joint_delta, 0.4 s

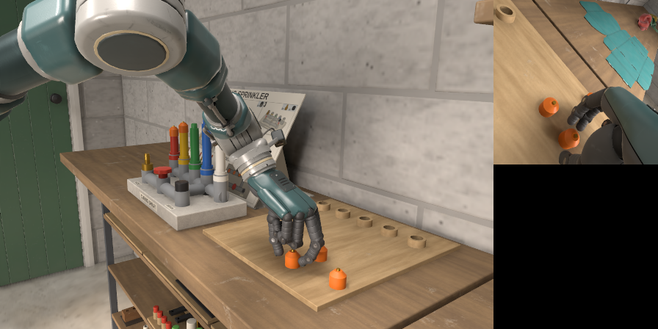R joints 64 137 -96 110 -113 80 -55, 1 -652 32, 0 0 -100, -82 -57 0, 34, tips 15 22 125, 24 71 125, 7 71 125, -10 40 66, -22 39 59. Torso joints 625. Base. Camera -563 -398 322, 93 -29 -23, -30 -95 0

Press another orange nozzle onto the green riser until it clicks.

R506499496500496502501489t500506500i500492500m500492500r500500500l500500500 B500500500
